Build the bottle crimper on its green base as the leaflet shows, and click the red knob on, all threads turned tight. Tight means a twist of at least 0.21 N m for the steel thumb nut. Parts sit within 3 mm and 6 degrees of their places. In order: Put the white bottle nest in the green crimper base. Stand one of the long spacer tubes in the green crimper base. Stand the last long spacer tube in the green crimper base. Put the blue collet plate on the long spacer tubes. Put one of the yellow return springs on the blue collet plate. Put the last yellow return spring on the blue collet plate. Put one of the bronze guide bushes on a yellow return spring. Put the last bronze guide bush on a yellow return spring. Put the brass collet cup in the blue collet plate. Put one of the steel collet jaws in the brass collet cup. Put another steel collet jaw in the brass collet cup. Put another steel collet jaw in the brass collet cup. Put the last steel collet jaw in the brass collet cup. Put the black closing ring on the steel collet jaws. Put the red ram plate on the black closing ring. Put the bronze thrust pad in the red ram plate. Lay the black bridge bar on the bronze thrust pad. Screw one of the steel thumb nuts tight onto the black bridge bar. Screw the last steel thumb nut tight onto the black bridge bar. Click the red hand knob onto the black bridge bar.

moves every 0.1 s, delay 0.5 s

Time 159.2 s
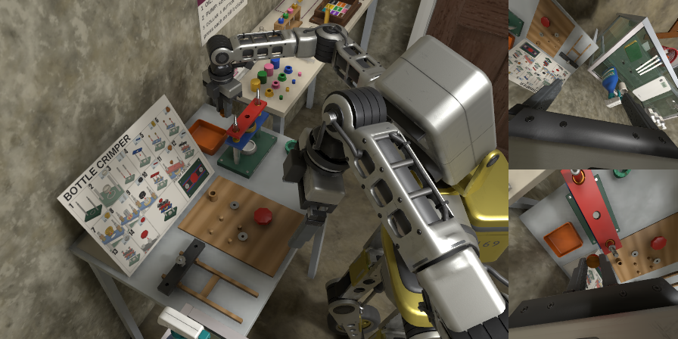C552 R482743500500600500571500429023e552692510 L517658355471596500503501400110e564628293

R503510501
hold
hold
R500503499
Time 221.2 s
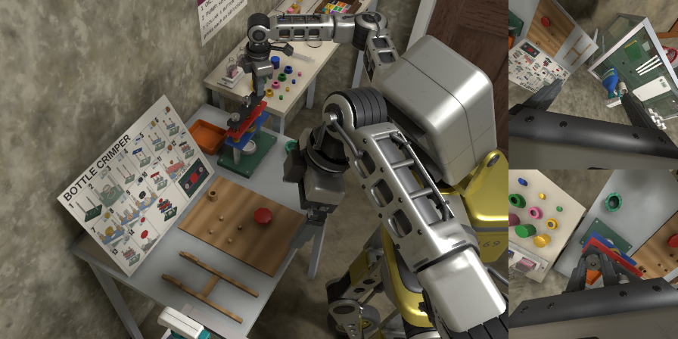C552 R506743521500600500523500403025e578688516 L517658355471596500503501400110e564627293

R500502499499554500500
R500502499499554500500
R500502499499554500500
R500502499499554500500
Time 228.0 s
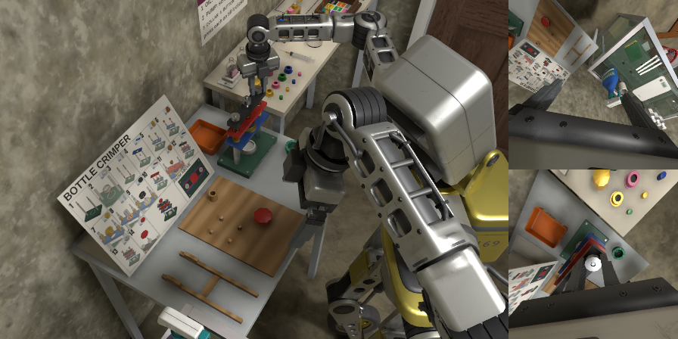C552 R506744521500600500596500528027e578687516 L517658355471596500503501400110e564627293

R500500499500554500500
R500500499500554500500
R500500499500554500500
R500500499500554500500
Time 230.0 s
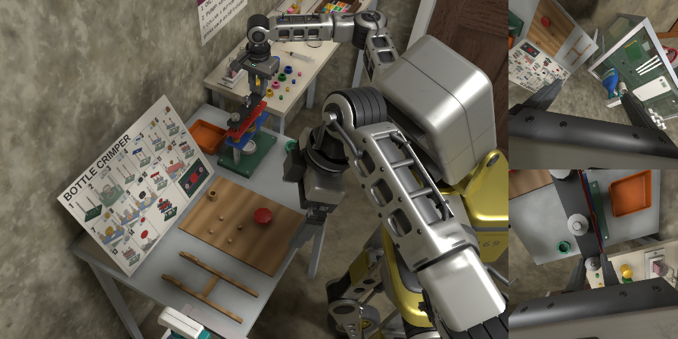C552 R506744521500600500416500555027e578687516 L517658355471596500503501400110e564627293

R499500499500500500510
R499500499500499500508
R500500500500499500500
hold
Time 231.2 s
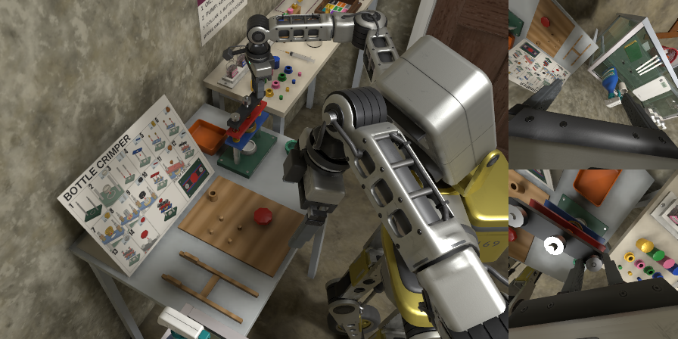C552 R505744520500600500464500593035e578687516 L517658355471596500503501400110e564627293

R500501500500446500500
R500501500500446500500
R500500500500446500500
R500499500500446500500
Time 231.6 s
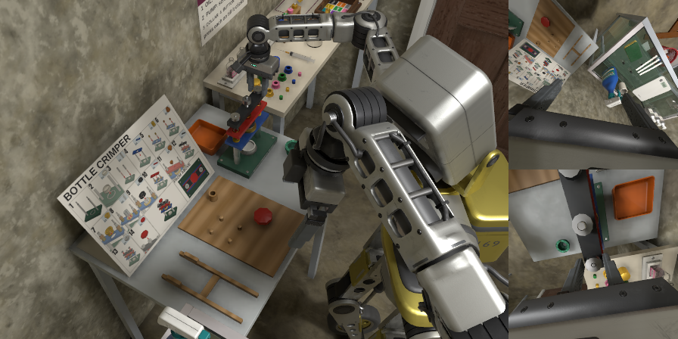C552 R505744520500600500408500539035e578687516 L517658355471596500503501400110e564627293

R500500500500446500500
R500500500500446500500
R500500500500446500500
R500500500500446500500
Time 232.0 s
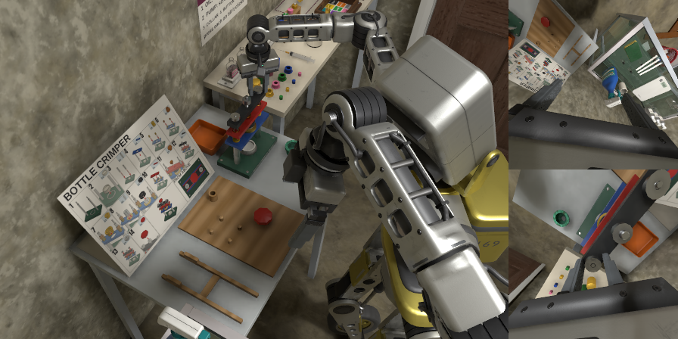C552 R505745521500600500405500469035e577687516 L517658355471596500503501400110e564627293

R500500500500446500500
R500500500500446500500
R500500500500446501500
R500500500500446501500
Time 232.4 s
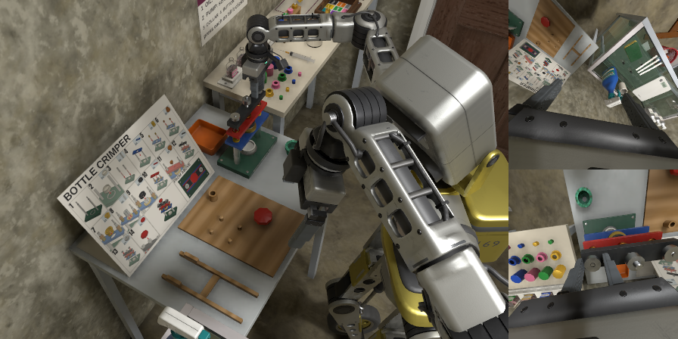C552 R505744521500600500468500405035e577687516 L517658355471596500503501400110e564627293

R500500500500446500500
R500500500501446500500
R500500500501446500500
R500500500500446500500
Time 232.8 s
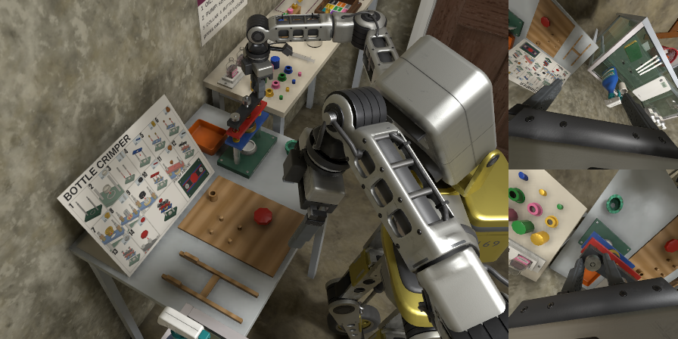C552 R505744521500600500538499408035e577687516 L517658355471596500503501400110e564627293

R500500500500446500500
R500500500500446500500
R500500500500446500500
R500500500500446500500
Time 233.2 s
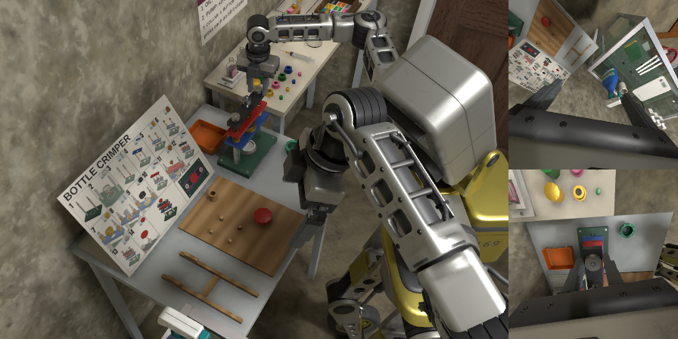C552 R505745520500600500597500475035e577687516 L517658355471596500503501400110e564627293

R500500500500447500500
R500500500500464500500
R500500500500486500500
hold
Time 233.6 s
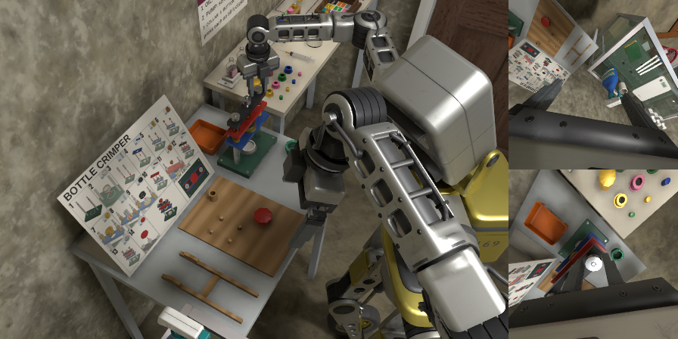C552 R505744520500600500589500545035e577687516 L517658355471596500503501400110e564627293

hold
R500500500500500500477
hold
hold
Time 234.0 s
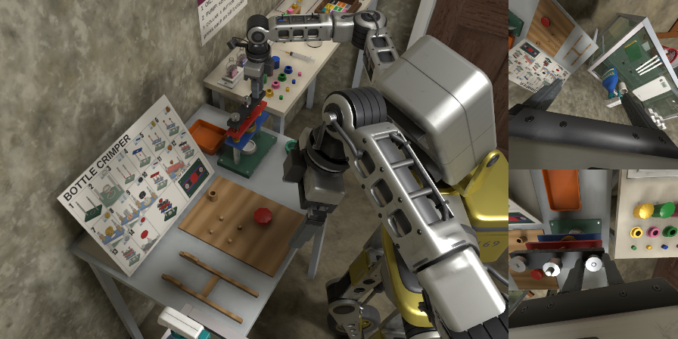C552 R505744521500600500529500596035e577687516 L517658355471596500503501400110e564627293

hold
R500500499500509501500
R500500499500530501500
R500500499499547500500
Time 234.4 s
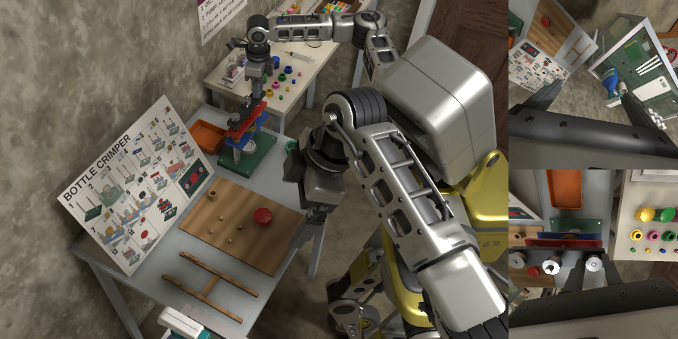C552 R506744521500600500526500596027e577687516 L517658355471596500503501400110e564627293

R500500499499553500500
R500500499499554500500
R500500499499554500500
R500500499500554500500
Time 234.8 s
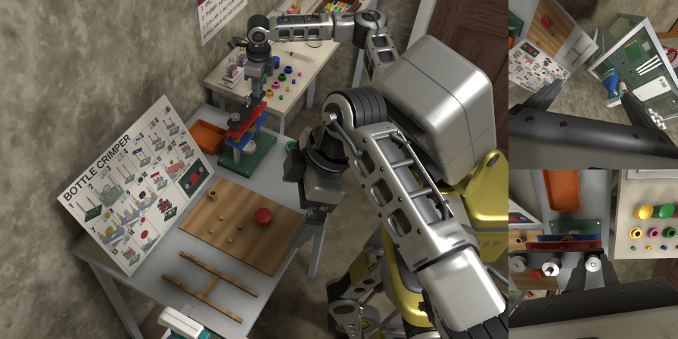C552 R506744521500600500531500595027e578686516 L517658355471596500503501400110e564627293

R500500499500554500500
R500500499499554500500
R500500499499554500500
R500500499500554500500
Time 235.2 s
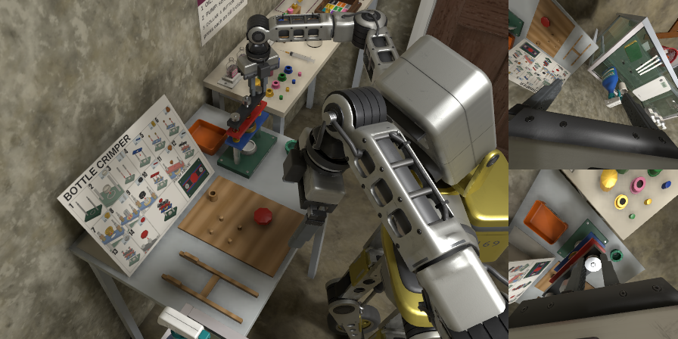C552 R506745521500600500592500538027e578686516 L517658355471596500503501400110e564627293

R500500499500554500500
R500500499500555500500
R500500499500555500500
R500500499500554500500
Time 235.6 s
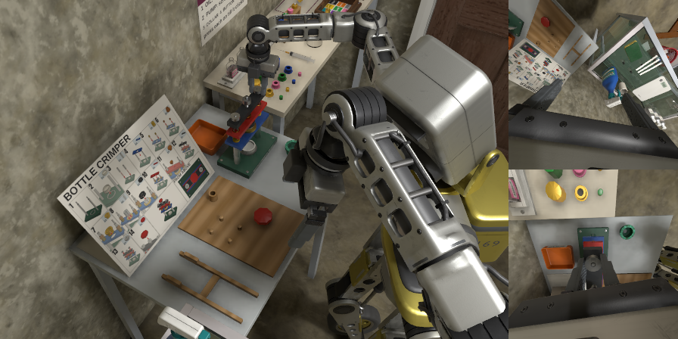C552 R506745521500600500591500458027e578686516 L517658355471596500503501400110e564627293

R500500499499554500500
R500500499499554500500
R500500499500554500500
R500500499500554500500
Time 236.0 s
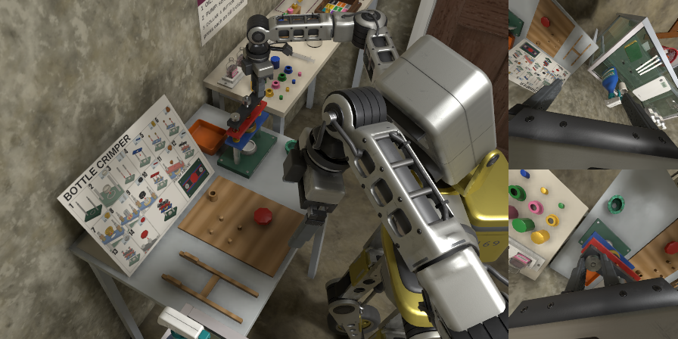C552 R505745521500600500531500405027e578686516 L517658355471596500503501400110e564627293

R500500499499554500500
R500500499499554500500
R500500499500554500500
R500500499500554500500
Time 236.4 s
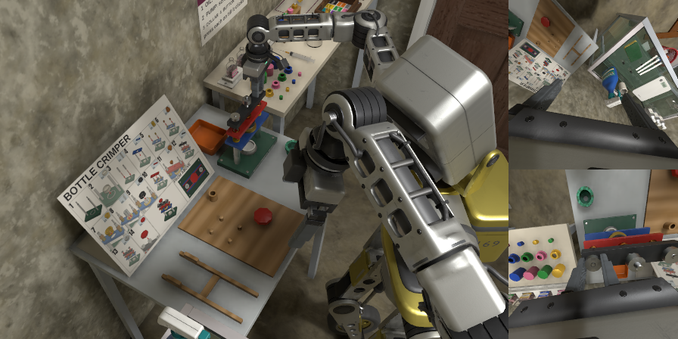C552 R505745521500600500461500408027e578686516 L517658355471596500503501400110e564627293

R500500499500554500500
R500500499500554500500
R500500499499554500500
R500500499500554500500
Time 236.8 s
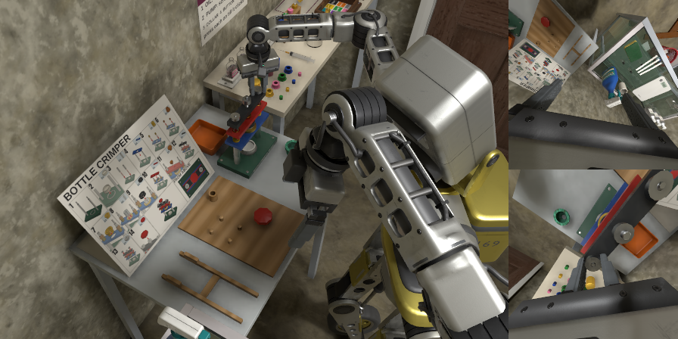C552 R506745521500600500403500476027e577686516 L517658355471596500503501400110e564627293

R500500499500554500500
R500500499500546500500
R500500499500525500500
hold
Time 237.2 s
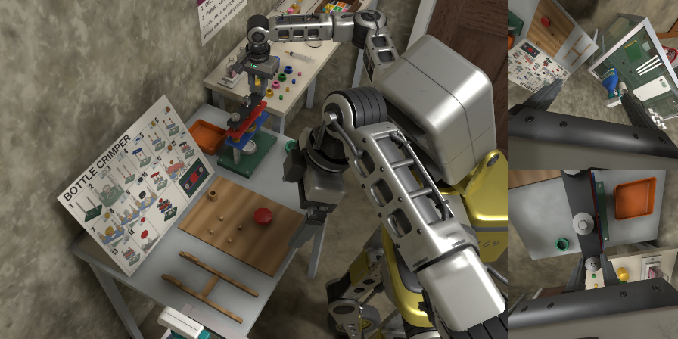C552 R506745521500600500416500555027e577686516 L517658355471596500503501400110e564627293

hold
R500500499500500500510
R500500499500500500508
R500500500500498500500
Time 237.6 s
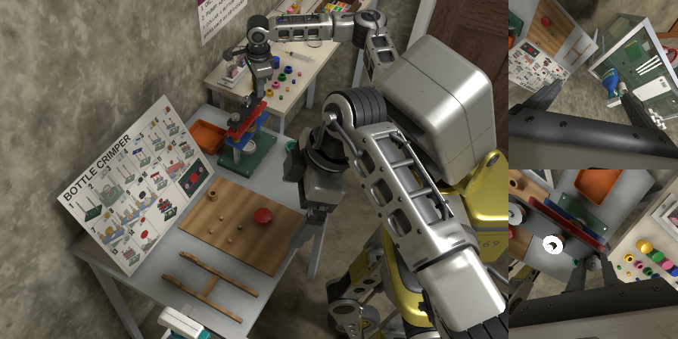C552 R506745521500600500472500596026e577686516 L517658355471596500503501400110e564627293

R500500501500481500500
R500500501500460500500
R500500500500449500500
R500500500500446500500
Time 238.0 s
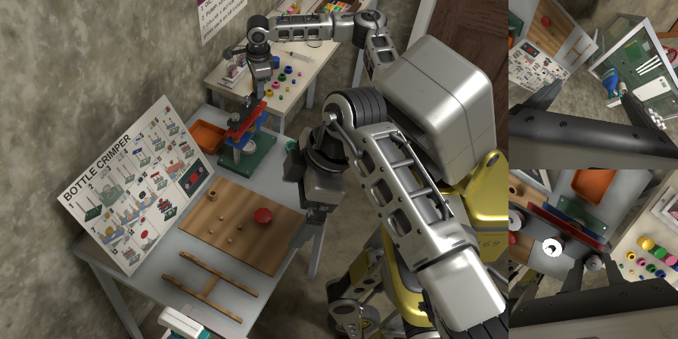C552 R506745520500600500475500597035e577686516 L517658355471596500503501400110e564627293

R500500500500446500500
R500500500500446500500
R500500500500446500500
R500500500500446500500
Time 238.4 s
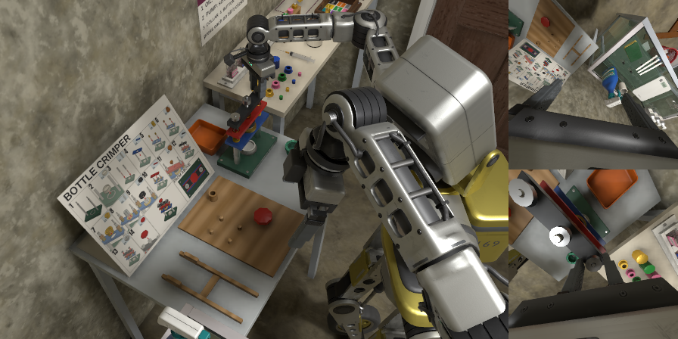C552 R506745521500600500439500579034e577686516 L517658355471596500503501400110e564627293

R500500500500446500500
R500500500500446500500
R500500500500446500500
R500500500500446500500
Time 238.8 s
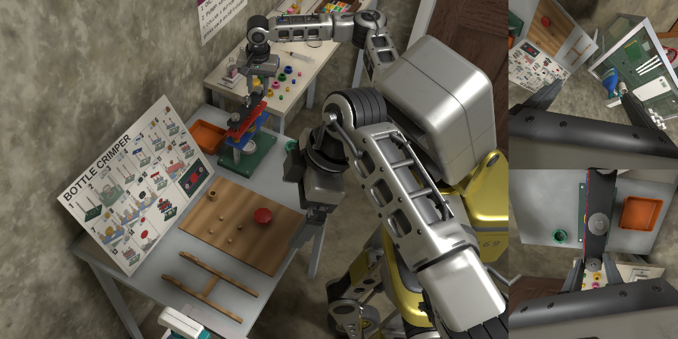C552 R505745521500600500400500509034e577686516 L517658355471596500503501400110e564627293

R500500500500446500500
R500500500500446500500
R500500500500446500500
R500500500500446500500
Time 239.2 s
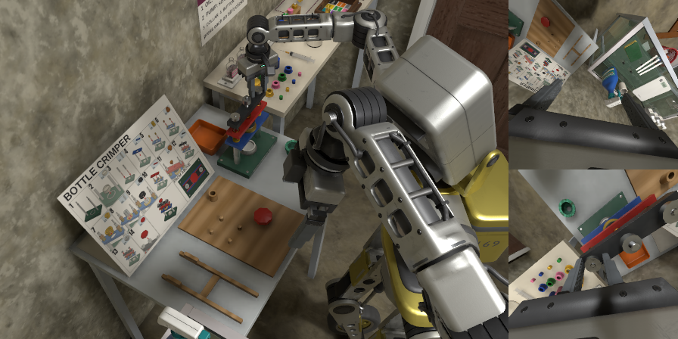C552 R506745521500600500425500433034e577686516 L517658355471596500503501400110e564627293

R500500500500446500500
R500500500500446500500
R500500500500446500500
R500500500500446500500
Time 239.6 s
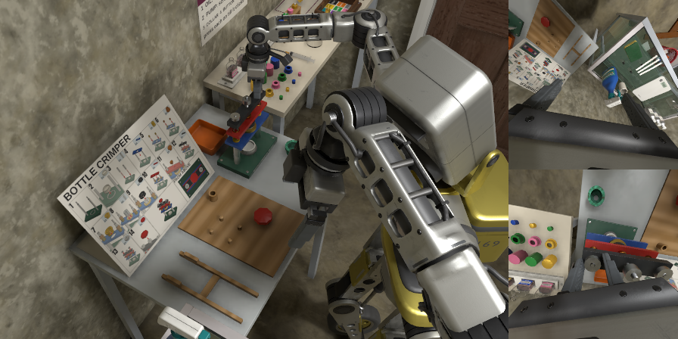C552 R505745520500600500498500400034e577686516 L517658355471596500503501400110e564627293

R500500500500446500500
R500500500500446500500
R500500500500446500500
R500500500500446501500
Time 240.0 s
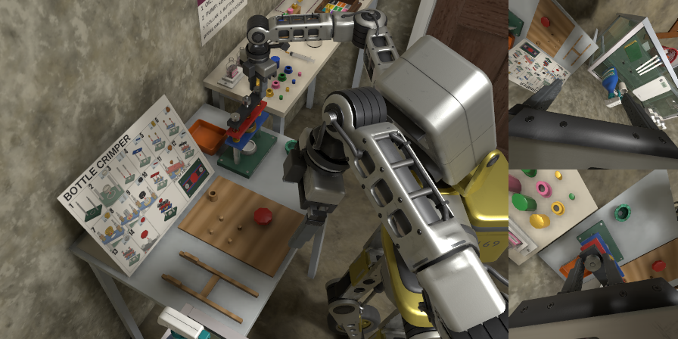C552 R505745520500600500572500431034e577686516 L517658355471596500503501400110e564627293

R500500500500446501500
R500500500500446500500
R500500500501446500500
R500500501500447500500
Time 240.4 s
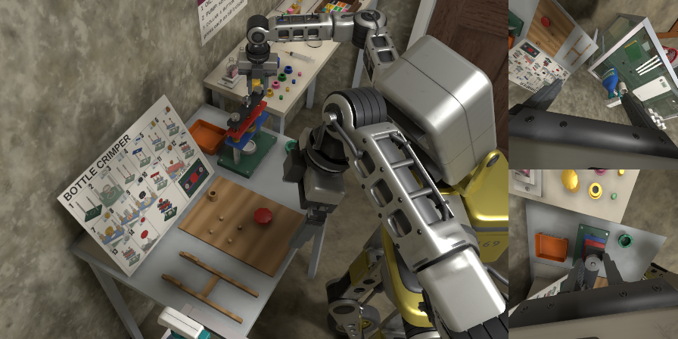C552 R505745520500600500600500505034e577686516 L517658355471596500503501400110e564627293

R500500501500464500500
R500500500500486500500
hold
hold
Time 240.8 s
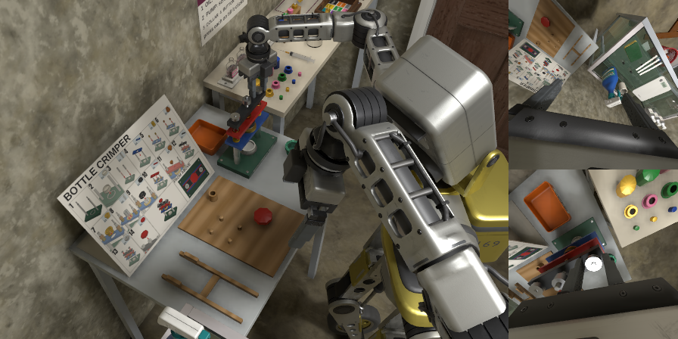C552 R506745520500600499572500570034e577686516 L517658355471596500503501400110e564627293

R500500500500500500477
hold
hold
hold
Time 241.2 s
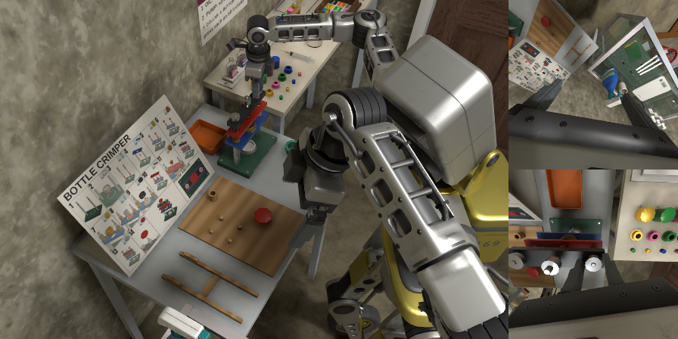C552 R506745521500600500526500597034e577686516 L517658355471596500503501400110e564627293

R500500499500502501500
R500500499500519500500
R500500499500540500500
R500500499500551500500
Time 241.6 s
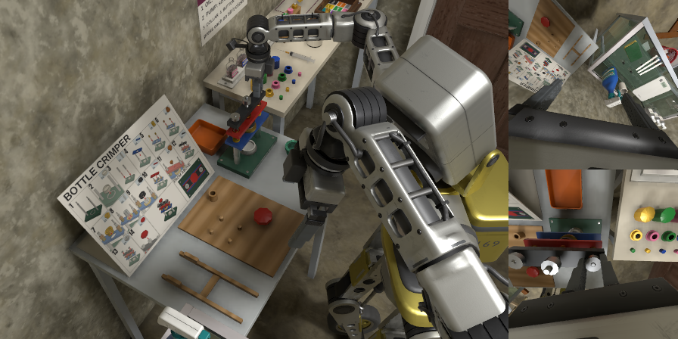C552 R506745521500600500526500597025e577686516 L517658355471596500503501400110e564627293

R500500499499554500500
R500500499499555500500
R500500499500554500500
R500500499500554500500
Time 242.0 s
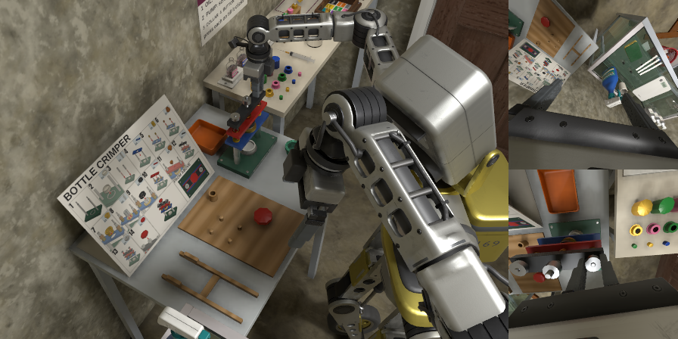C552 R506745521500600500545500589025e578686516 L517658355471596500503501400110e564627293

R500500499499554500500
R500500500499554500500
R500500500500554500500
R500500499500554500500
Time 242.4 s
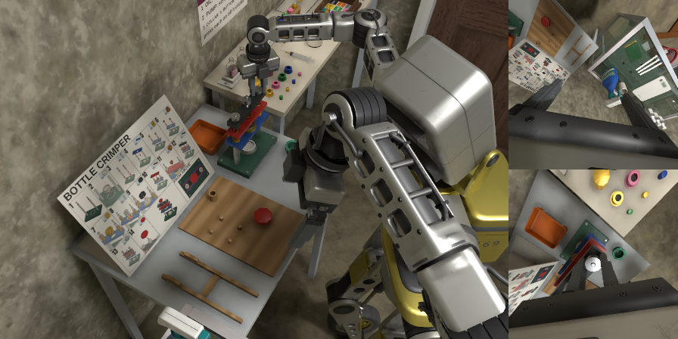C552 R506745521500600500596500528025e578686516 L517658355471596500503501400110e564627293

R500500499500555500500
R500500499500555500500
R500500499500554500500
R500500499500554500500
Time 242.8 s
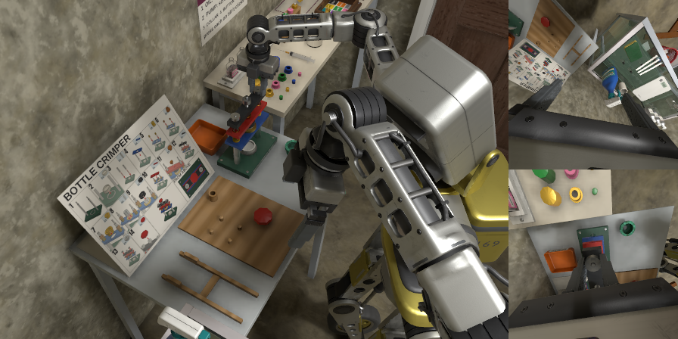C552 R505745521500600500591500458025e577686516 L517658355471596500503501400110e564627293

R500500499500554500500
R500500499500554500500
R500500499500554500500
R500500499500554500500
